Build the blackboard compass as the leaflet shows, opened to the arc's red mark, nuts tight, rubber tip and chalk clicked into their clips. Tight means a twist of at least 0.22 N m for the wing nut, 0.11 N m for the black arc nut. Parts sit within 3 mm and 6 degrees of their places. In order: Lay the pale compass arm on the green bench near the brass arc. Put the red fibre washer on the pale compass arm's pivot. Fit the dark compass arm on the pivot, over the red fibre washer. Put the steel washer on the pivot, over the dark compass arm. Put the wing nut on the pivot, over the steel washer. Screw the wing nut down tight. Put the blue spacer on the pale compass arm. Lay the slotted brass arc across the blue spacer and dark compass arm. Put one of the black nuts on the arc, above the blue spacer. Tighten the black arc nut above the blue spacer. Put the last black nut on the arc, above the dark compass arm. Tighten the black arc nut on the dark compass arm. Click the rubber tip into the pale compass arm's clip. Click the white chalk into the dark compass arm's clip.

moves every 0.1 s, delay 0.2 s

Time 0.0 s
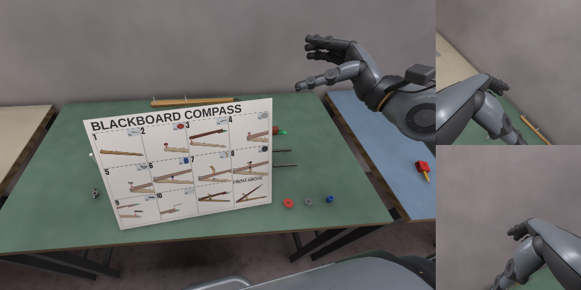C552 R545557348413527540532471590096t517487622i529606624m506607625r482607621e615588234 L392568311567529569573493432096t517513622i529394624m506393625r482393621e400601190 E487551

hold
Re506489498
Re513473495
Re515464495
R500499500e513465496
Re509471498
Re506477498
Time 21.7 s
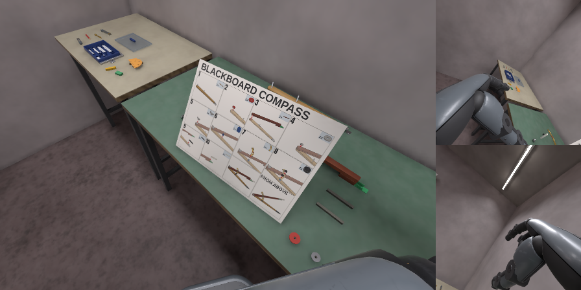C552 R544490357442543569475410535045t517504624i527588626m506544574r487540567e623538253 L392569311567529569573493432096t517513622i529394623m506393625r482393621e400601190 E487551

R546507524496504499500t500498500i500503500m500500501r500500501
R541516527496505499500m500500501
R538526530495506498500r500500502
R535533531494506499500t500493499e499498502
R532537531494507500500
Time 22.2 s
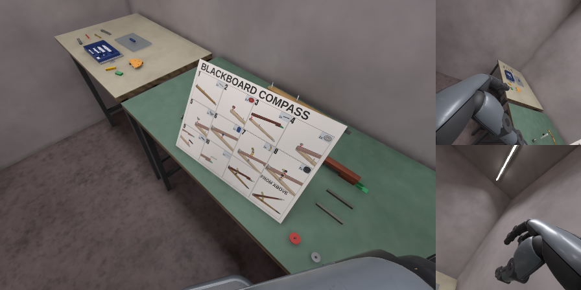C552 R568493369448548570477412542042t517506624i527587625m506544575r487540567e623541256 L392568311566529569573493432096t517513622i529394623m506393625r482393621e400601190 E487551

R528541528493508501500t500501500i500497500
R522544524492510503500t500511500i499487500m500500498r500500498
R515542519492510504500t500501500i500499500m500500501r500500499
R508534512493509505500t500514499i499489499m500500499r500500499
R503528508494508505500t500496500i501505500m500500501r500500501
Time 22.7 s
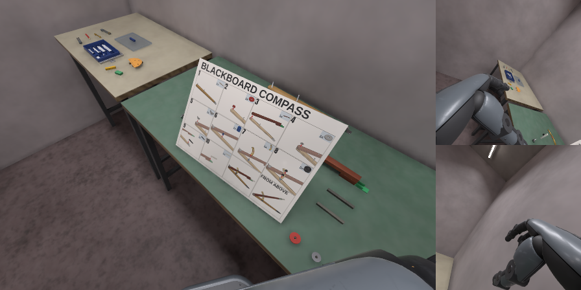C552 R584515384457556570486419557038t517508624i527582625m506544574r487540566e623539255 L392568311566529569573493432096t517513622i529394623m506393625r482393621e400601190 E487551

R501527506494507504500
R502530507493507505500t500494500i501506500e502513504
R502535508492509507500
R502539510492511508500t500498500i500501500
R502546511490512508500t500501500i500499500
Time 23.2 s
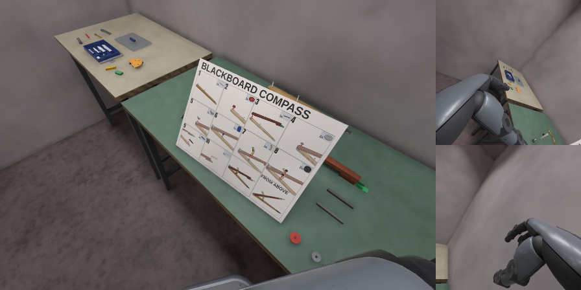C552 R586532389461562569502426568042t517506624i527586625m506544575r487540566e624543255 L392568311567529569573493432096t517513622i529394623m506393625r482393621e400601190 E487551

R500553512488514509500t500511500i499489500m500500499r500500499
R500558512487515510500t500501500i500498500m500500501r500500501
R502559513487515510500t500502500i500499500e495525516
R503559513487515510500i500498500m500500501r500500501e494520517
R503558513487515511500t501513499i499483498m500500498r500500498e493520517
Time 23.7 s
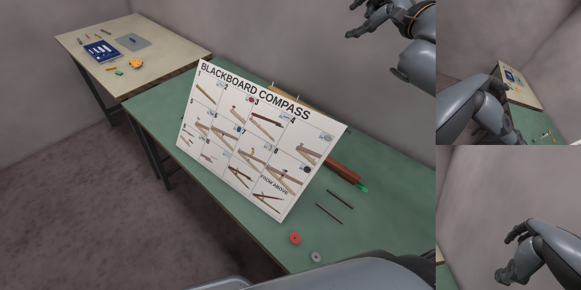C552 R587556394467568565529442576034t517512624i527580625m506544574r487540566e623558260 L392568311566529569573493432096t517513622i529394623m506393625r482393621e400601190 E487551

R502558512487515511500t500501500i500498500m500500499r500500499
R502558512487515510500t500505499i500496499
R502558513487515510500t499498500i500506501m500500501r500500501
R503558513487515510500t500499500i500501500e483525523
R503558513487515510500t499500500e481523523
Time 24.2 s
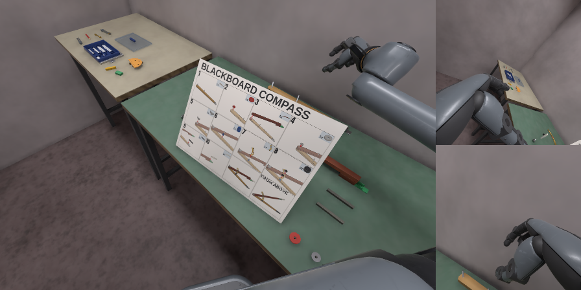C552 R588591401469577555562472573026t517516624i526574625m506544574r487540566e616574272 L392568311566529569573493432096t517513622i529394623m506393625r482393621e400601190 E487551

R503558512487515510500t500501500i500499500
R502553511488514509500t500504500i500496500
R502546510489512508500t501511498i499489498m500500498r500500498
R501534507492510506500t501504500i500497500m500500499r500500499
R501523504495507504500t500498500i500503500m500500501r500500501
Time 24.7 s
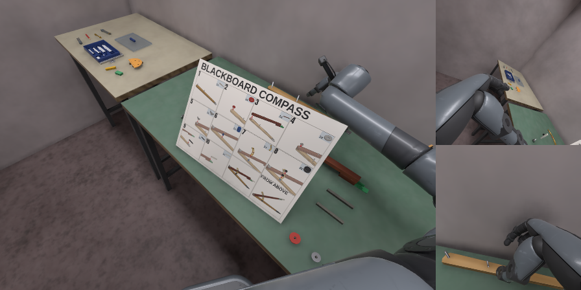C552 R590622407468584545582501557024t517518624i526574625m506544575r487540567e605586284 L392568311566530569573493432096t517513622i529394623m506393625r482393621e400601189 E487551

R501512502497503502500m500500501r500500501
R501505501
hold
R500499500
hold
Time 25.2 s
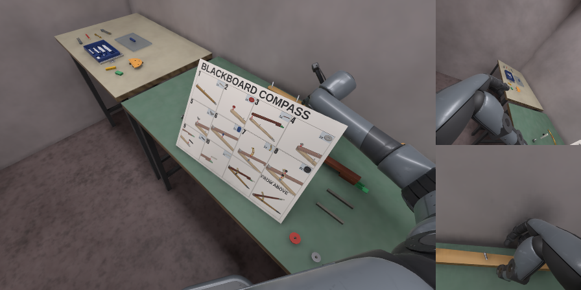C552 R590631409467585541586510549024t517518623i526574625m506544575r487540567e601588287 L392568311566529569573493432096t517513622i529394623m506393625r482393621e400601190 E487551

hold
R500503501t500501500
R500507502t500503500i500498500
R499512503t500506500i500496500
R499516503t501517497i499485497m500500497r500500498e496503502
R499517503500499500500t503530491i498472490r500500497e496503502
R499515502t500496501i500503501m500500501r500500501e495504502
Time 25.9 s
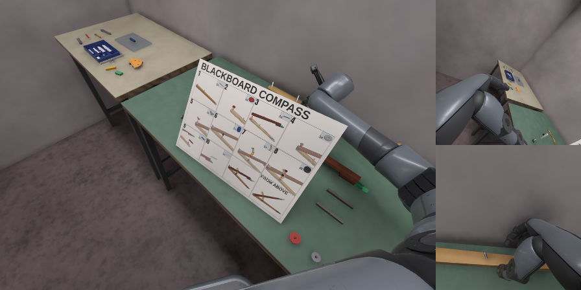C552 R590634410467585541586510549018t517522623i526571625m506544575r487540567e599590288 L392568311566529569573493432096t517513622i529394623m506393625r482393621e400601190 E487551

R499512501r500500502e495504501
R499514501t498480504i502519505e496504501
R500516502t499492501i502521505
R501518502t500498500i502523505
Rt500501500i502524506
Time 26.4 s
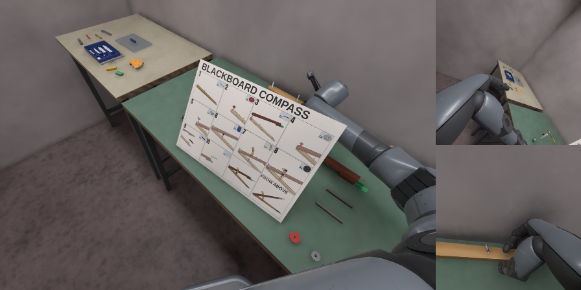C552 R590637412467584543586508550013t517521624i525558621m506544575r487540567e599591291 L392568311567529569573493432096t517513622i529394623m506393625r482393621e401601191 E487551

Ri502526505
Ri502528505
Ri503529504
Ri503530504
Ri502517501
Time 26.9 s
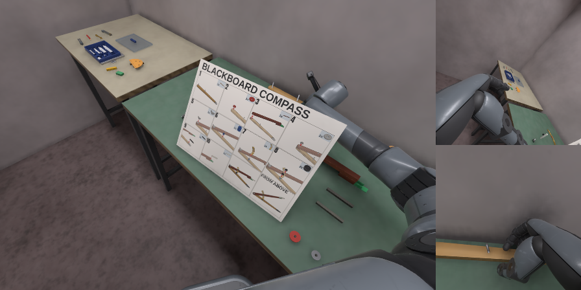C551 R590637413467584543586508551015t517521624i525562622m506544575r487540567e599591291 L392568311567529569573493432096t517513622i529394623m506393625r482393621e401601191 E487551

Ri500501499
Ri500497499
Ri500495499
Rt500504499i500503499
R500507502t502526493i499484497m500500498r500500498
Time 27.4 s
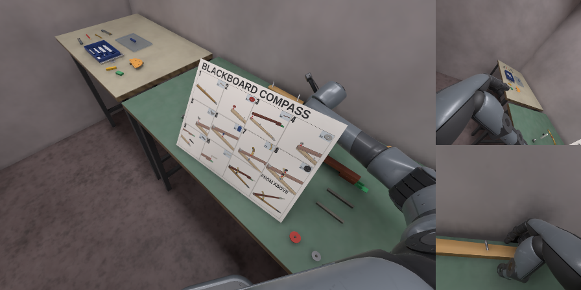C552 R590639412468585542586508550025t517521624i527582627m506544575r487540567e598591290 L392568311567529569573493432096t517513622i529394623m506393625r482393621e400601191 E487551

R501505502t505544481i497462488m500500497r500500497
R501502502t507545475i496452481m500500497
R500500502t505529482m500500497r500500497
R500499501t505525485i496451478m500500497r500500497
Rm500500497r500500497
Rt505524484m500500497r500500497
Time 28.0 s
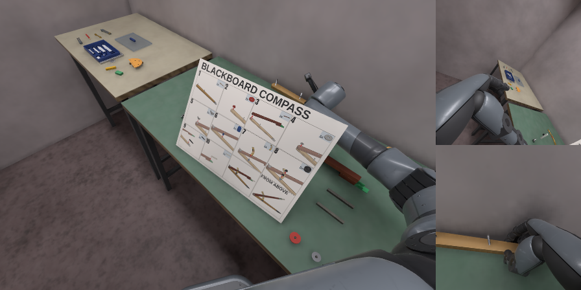C552 R590639411470585542587507549000t518548616i527581627m506544571r487540563e598591289 L392568311566529569573493432096t517513622i529394623m506393625r482393621e400601190 E487551

Rt506527483i496452478m500500497r500500497
Rt505522487i497464487
R500505501499499501500t503510495i499489498m500500501r500500501
Rt502501499i501507501
Rt501500499
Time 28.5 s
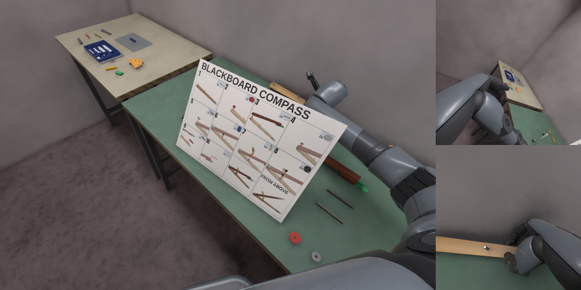C552 R590638412468585542586508550000t515544618i526571624m506544567r487540559e598591290 L392568311566529569573493432096t517513622i529394623m506393625r482393621e400601190 E487551

Rt501498500i501506501
Rt500496501i501505501
Rt500492502i501507500m500500501r500500501
Rt499474506i501509499m500500503r500500503
Rt499467506i501509498m500500505r500500504
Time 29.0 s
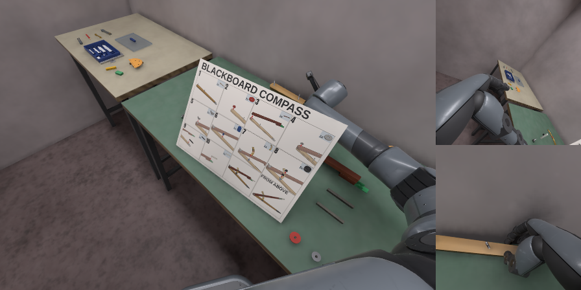C552 R589638412467585542586508550000t517545617i526579626m506544569r487540561e598591290 L392568311566529569573493432096t517513622i529394623m506393625r482393621e400601190 E487551

Rt500478504r500500504
Rt500492501m500500503r500500503
Ri501507499
Rm500500501
hold
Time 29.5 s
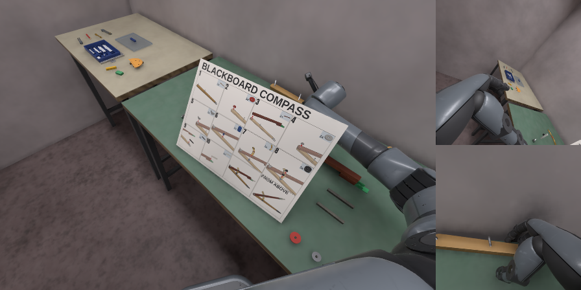C552 R589639411468585542586508550031t517515623i527583625m506544574r487540566e598591289 L392568311567529569573493432096t517513622i529394623m506393625r482393621e400601190 E487551

R505501502i501507499
hold
Rt500499500i501507499
Ri501508499
hold
hold
hold
hold
hold
hold
Ri501508499
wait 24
Ri500507499
hold
hold
hold
hold
hold
hold
hold
hold
hold
hold
hold
hold
hold
hold
Ri500506500
hold
hold
hold
hold
hold
Ri500504499
hold
hold
hold
Ri500505498
hold
hold
Ri501508499
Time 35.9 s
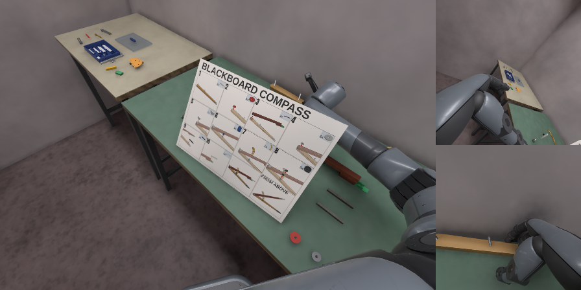C552 R589639411468585542586508550032t517515623i527582624m506544575r487540566e598591289 L392568311567529569573492432096t517513622i529394623m506393625r482393621e400601190 E487551

hold
R505501502i501509500
R504501501
R502502499t500501500i499497500
R501504497
R498504496t500503500i499491500
R496504495i499495500
R495505495t501508499i499491499 L500500499
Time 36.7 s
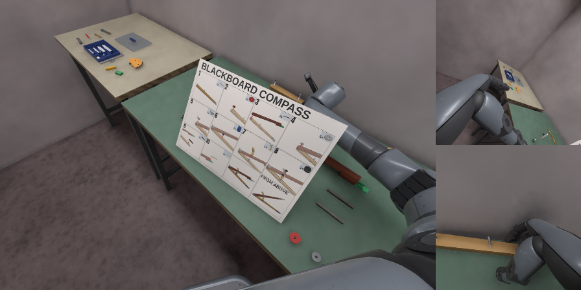C552 R588639410468585542586508550031t517515623i527582625m506544575r487540566e598591288 L392568311566529569573493432096t517513622i529394623m506393625r482393621e400601190 E487551

R495505496t502526494i498474494m500500497r500500498
R496504497t504543484i496457483r500500497
R497504498t505541480i496455478m500500497r500500497 L500500501
Rt500485503i501506502m500500503r500500502
Rt501481504i501508503
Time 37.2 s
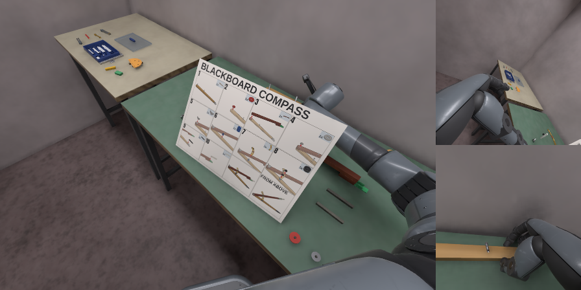C552 R586639409468585541586508550006t517533620i525567623m506544572r487540564e598592288 L392568310566529569573493432096t517513622i529394623m506393625r482393621e400601190 E487551

Rt501479503i501509502r500500503
Rt500491501r500500503
Rt500501500i500500499r500501503
R502504500500499501500t500505500i500497500r500501503 L502500502
R503503501500496501500i500497500
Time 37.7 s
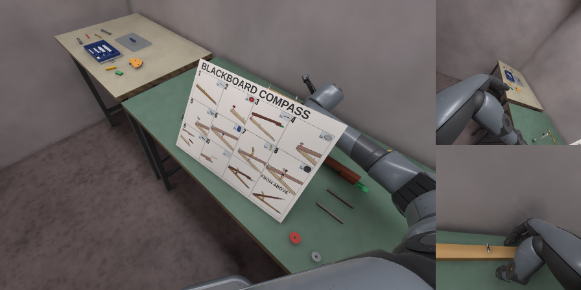C552 R586639409468585541586509550028t517515624i526576625m506544575r487539566e599592288 L392568310566529569573493432096t517513622i529394623m506393625r482393621e400601190 E487551

R503501501500494502500t500503500i500498500r500501501
R502501501500494502500t500508499i499493499m500500499r500501498
R502501501500496501500t500501500i500499500m500500499r500500499
R501501501500498501500m500499500
R501502500i500503500m500500501
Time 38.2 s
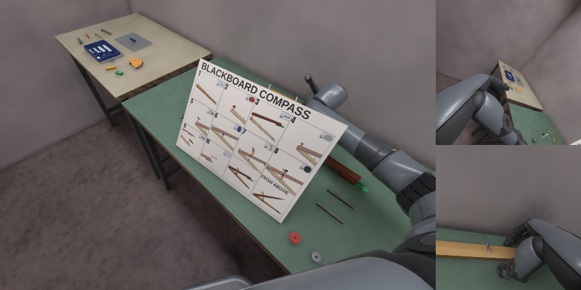C552 R586639409464585539583510556020t517521624i526571625m506544575r487540567e600591287 L392568311566529569573493432096t517513622i529394623m506393625r482393621e400601190 E487551

R501503500
R501504500 L500500500
Rr500501501
R500504500
Rt500504500i500497500
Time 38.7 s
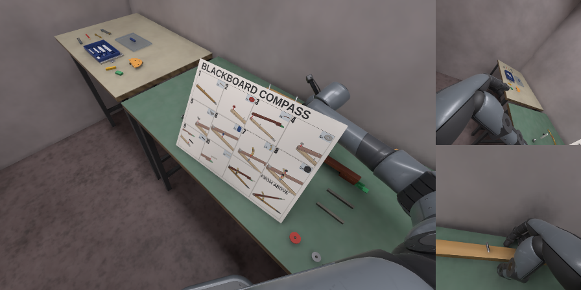C552 R587639409463585538581510557021t517521624i526572625m506544575r487540566e600591287 L392568311566529569573493432096t517513622i529394623m506393625r482393621e400601190 E487551

Rt500506500i500496500
Ri500496500
Rt500505500i500496500
Rt500504500i500501500
Rt500504500i500501500
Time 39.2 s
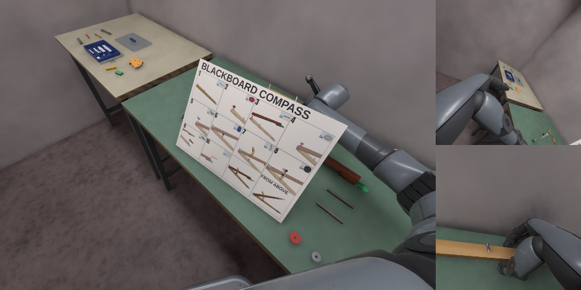C552 R587639409463585538582510557014t517526624i526569625m506544575r487540567e600591287 L392568311566529569573493432096t517513622i529394623m506393625r482393621e400601190 E487551

Rt500504500
Rt500505500
Rt500501500i500499500
Rt501515495i499485496m500500498r500500498
Rt503528488i498472489m500499497r500500497
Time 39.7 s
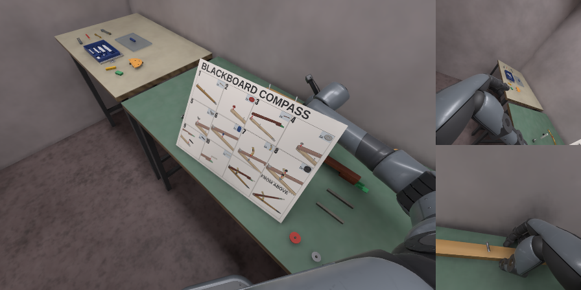C552 R587639409463585538582510557009t517531624i526570625m506544575r487540567e600591287 L392568311566529569573493432096t517513622i529394623m506393625r482393621e400601190 E487551

Rt505536482i497465483m500500497
Ri497467484m500500497r500500497
Rt506536483i497466484m500500497r500500497
Rt506535483m500500497r500500497
R501502500m500500497r500500497
R501498499
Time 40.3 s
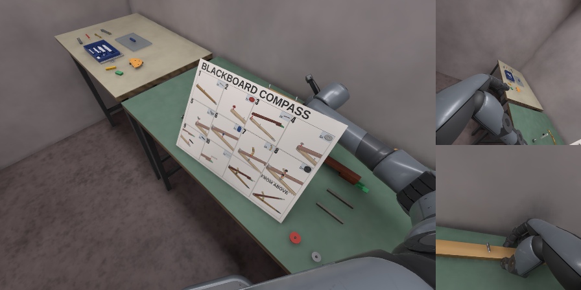C552 R587639409463585538581510557005t516533623i525567624m506544570r487541562e600591287 L392568311566529569573493432096t517513622i529394623m506393625r482393621e400601190 E487551

R499491497m500500497r500500497
R496485496
R494484495t510531486i497469486m500500497r500501498
R495487495t511524491i498476491m500500497r500501498e506493498
R497492498t512528488i498473488
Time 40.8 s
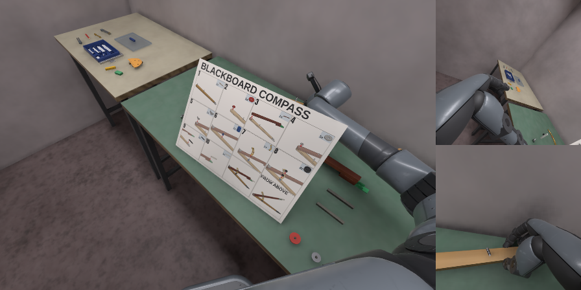C552 R585635407463585538582510557004t511534622i525566624m506544566r487541558e602589285 L392568310566529569573493432096t517513622i529394623m506393625r482393621e400601189 E487551

Rt512531486i497469486m500501498r500501499
R500500500t511535483i497466483r500502500
Rm500501500
Rt512535483 L501500500
R500496500 L505503501
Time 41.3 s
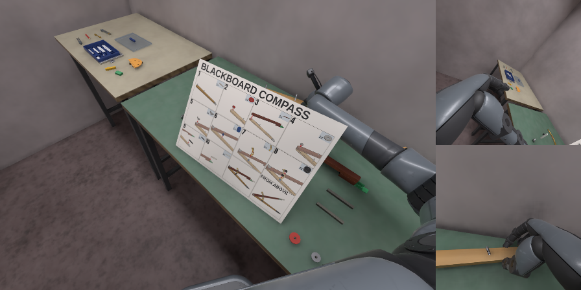C552 R584633407463585538581510557005t512534623i525566624m506545563r486543556e603588285 L392568310566529569573492432096t517513622i529394623m506393625r482393621e400601189 E487551

R500490499 L512506502
R501481497 L520511503
R501471494 L528516504
R501460490 L536520506
R502451487 L543523508
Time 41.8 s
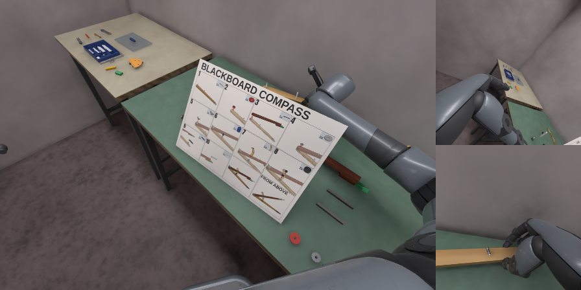C552 R585627406463585538582510557005t513534623i525566624m506545563r486543557e605586284 L398572312566529569573493432096t517513622i529394623m506393625r482393621e403603187 E487551

R502445485t513535483i497465483e517475492 L546524508
R502442483e517472492 L546524508
R502441482e514475492 L545525508
R502441482e512475493 L543524507
R502441482e510475494 L537520506
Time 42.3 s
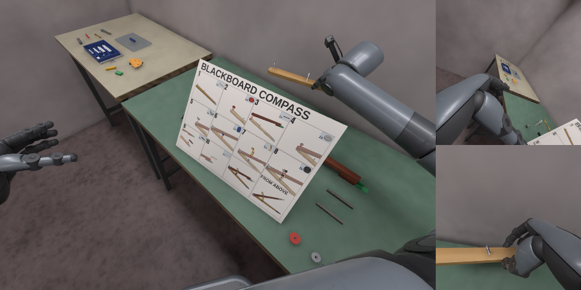C552 R586600398463584538582510557006t515533623i525566624m506545563r486543557e613573280 L422585316566529569573493432096t517513622i529394623m506393625r482393621e412607186 E487551

R502440482e508476495 L530516505
R502440482e506476497 L521512504
R501440482 L513508502
R501440482 L506504501
R501441481500500501500
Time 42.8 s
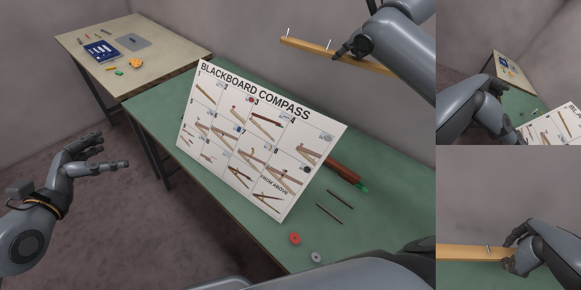C552 R587568388463585538582510557006t516533623i525566624m506545563r486543557e617561278 L439594319566529569573493432096t517513622i529394623m506393625r482393621e420612187 E487551

R500443480
R497446478
R492451473e500476499
R486456467500499500500
R480462461e502481492
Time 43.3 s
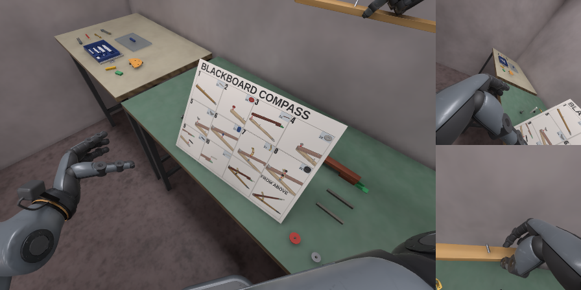C552 R586538377463584539582510557006t516533623i525566624m506545563r486543557e617549279 L440594319566530569573493432096t517513622i529394623m506393625r482393621e420612187 E487551

R475466458e503475486
R471472457t511536482e502472484
R467478457e500478489
R462486460e498481493
R458494463e497480493
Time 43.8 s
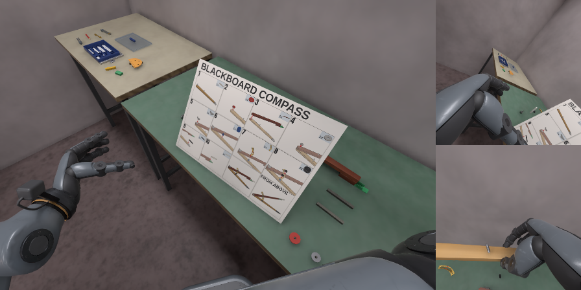C552 R575521358463584539581510557006t516533623i525567624m506545563r486543557e618539274 L440594319567530569573493432096t517513622i529394623m506393625r482393621e420612187 E487551

R454502466
R450507469
R447510475
R445511482e478442464
R443512490e465439465
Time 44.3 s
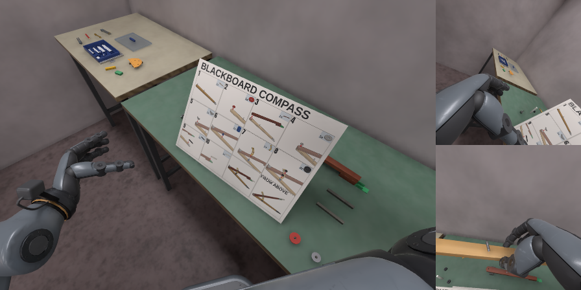C552 R549519337463585539582509557006t518533623i525567625m506545563r486543557e614519264 L440594319566530569573493432096t517513622i529394623m506393625r482393621e420612187 E487551

R443512497e456445475
R448511503e459459492
R456510505e467474507
R469508505e479486513
R481505503e489494512
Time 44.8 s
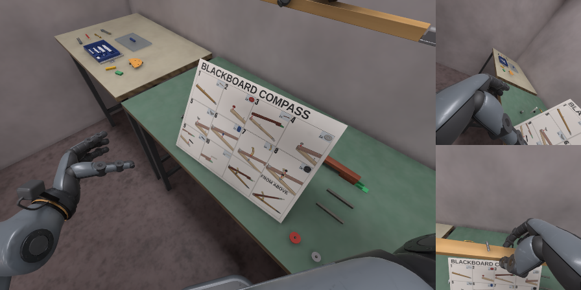C552 R521526334464585538582509556006t518533623i525567625m506545563r486543557e594494255 L440594319566530569573493432096t517513622i529394623m506393625r482393621e421612187 E487551

R491501502e496498507
hold
hold
Rt507536482i497465482
B500500501
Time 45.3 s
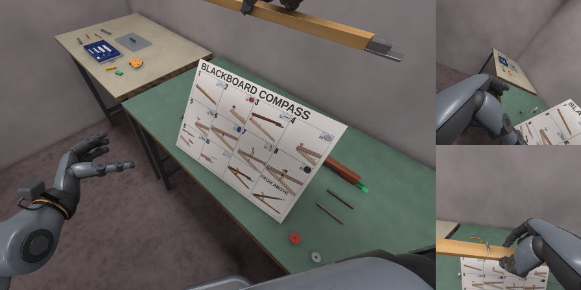C552 R514527335463585538582510557006t518533623i525567625m506545563r486543557e590492258 L440594319566530569573493432096t517513622i529394623m506393625r482393621e420612187 E487551

B500500508
B500500521
B500500537
R498500499 L498500499 B500500549
B500500559
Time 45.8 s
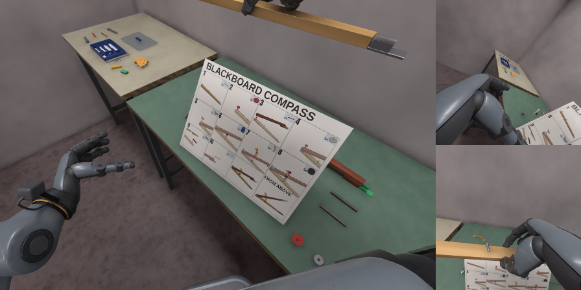C552 R514527335463585538581511557006t517533623i525567624m506545563r486543557e590492258 L440594319566530569573493432096t517513622i529394623m506393625r482393621e420612187 E487551

R498499500 B500500567
R499499500500499500500 B500500573
B500500575
B500500575
B500500573
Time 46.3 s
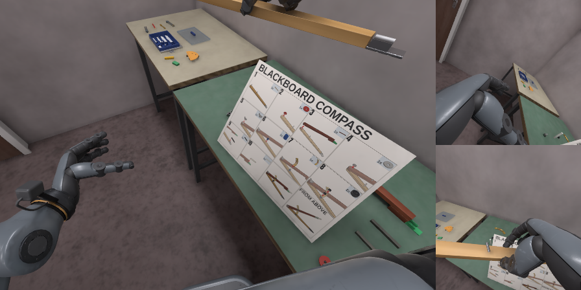C552 R513527335462585538581510558006t517533623i525567624m506545563r486543557e591492256 L440594319566530569573493432096t517513622i529394623m506393625r482393621e419612189 E487551

B500500569
B500500561
B500500551
B500500538
R502500500 B500500525
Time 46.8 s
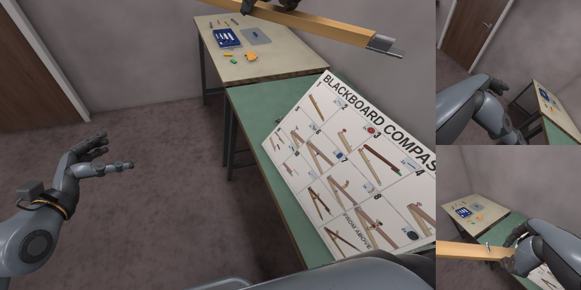C552 R513527335462585538581510558006t517533623i525567624m506545563r486543557e591492257 L440594319567530569573493432096t517513622i529394623m506393625r482393621e420612188 E487551

B500500511
R502499500 L502499501 B502500502
B507500500
B513500503
R499501502500501500500 B519500506
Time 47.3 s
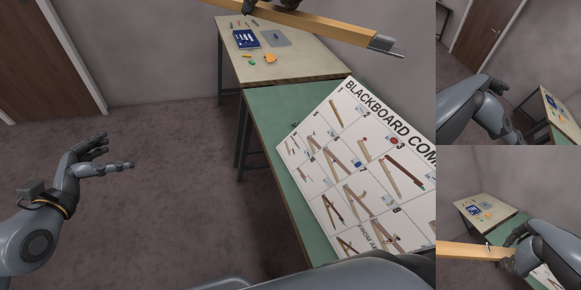C552 R514527336462585538581510558006t517533623i525567624m506545563r486543557e590492259 L440594320566530569573493432096t517513622i529394623m506393625r482393621e420612188 E487551

B524500508
R499501501500500500500 L499501501 B530500509
R500500501 B535500511
B540501513
B544501514
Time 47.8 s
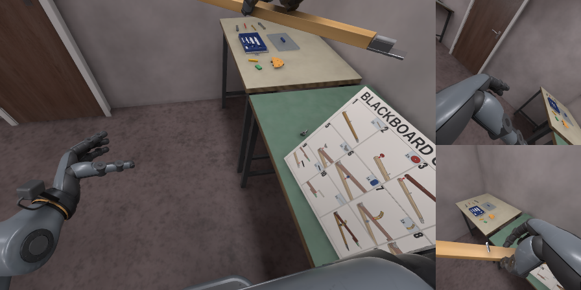C552 R514527335463584538581510557006t517533623i525567624m506545563r486543557e590492259 L440594319566530569573493432096t517513622i529394623m506393625r482393621e420612187 E487551

B549501513
B554501513
B558501515
B561501517
B564501518
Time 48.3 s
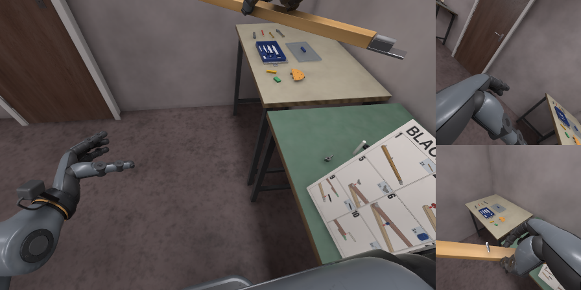C552 R514527335462585538581510557006t517533623i525567624m506545563r486543557e590492259 L440594319566530569573493432096t517513622i529394623m506393625r482393621e420612187 E487551

B567501519
B569501519
B571501520
B572502521
B573502521
